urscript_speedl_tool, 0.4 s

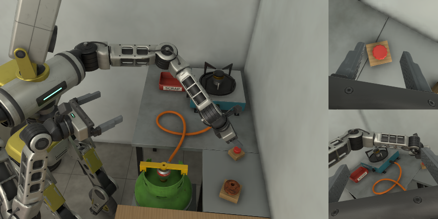R -162 587 637, 77 7 64, 63 10 -77, 110. L 308 910 799, 61 79 10, 18 -1 -98, 56. Base. Camera 1017, 1 68 73, 100 -1 0

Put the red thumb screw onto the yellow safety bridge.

speedl(in_tool([0.000, 0.000, 0.000, 0.00, 0.00, 0.00]), a=5) # right
rq_move(0) # right
speedl(in_tool([-0.038, -0.001, 0.072, 0.00, 0.00, 0.01]), a=5) # left
rq_move(126) # left
set_base([0.000, 0.000, 0.000])
